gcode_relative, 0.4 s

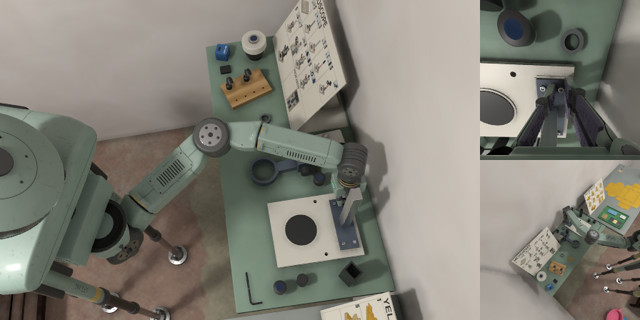R 806 273 49, 5 -8 -100, 93 38 1, 16. Base. Camera 708 -187 1295, -18 39 -90, 97 21 -10

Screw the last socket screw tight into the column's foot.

G91 G1 X0.5 Y-0.3 Z0.8 A-0.2 B0.5 C6.8 S16.0
